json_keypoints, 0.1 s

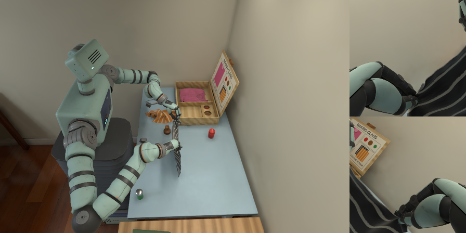R 448 -189 278, 30 39 -87, 86 29 42, 0, tips 11 37 105, 20 38 104, 2 39 106. L 452 9 270, 28 -38 -88, -85 33 -41, 0, tips 13 -38 103, 17 -47 105, 4 -40 104. Base. Camera 411 -762 1042, 3 72 -70, 100 -3 2
{"right": {"points": [411.5, -235.0, 382.8, 439.1, -191.6, 273.9, 456.2, -185.8, 282.4], "thumb": [11.2, 36.9, 104.8], "index": [20.1, 37.5, 103.9], "middle": [1.9, 39.2, 105.9]}, "left": {"points": [417.9, 55.0, 375.2, 443.0, 12.1, 265.5, 460.0, 5.6, 273.8], "thumb": [13.1, -38.4, 103.3], "index": [17.1, -46.8, 105.5], "middle": [4.0, -40.2, 103.7]}, "base": [0.0, 0.0, 0.000]}

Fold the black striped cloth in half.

{"right": {"points": [408.7, -235.7, 376.7, 436.1, -192.3, 267.7, 453.2, -186.5, 276.2], "thumb": [14.4, 54.7, 97.6], "index": [15.9, 30.0, 100.5], "middle": [4.3, 32.0, 102.5]}, "left": {"points": [415.2, 55.6, 366.6, 440.3, 12.9, 256.9, 457.3, 6.3, 265.1], "thumb": [14.4, -50.6, 98.1], "index": [16.9, -35.1, 100.8], "middle": [3.3, -39.0, 103.0]}, "base": [0.0, -0.1, 0.000]}
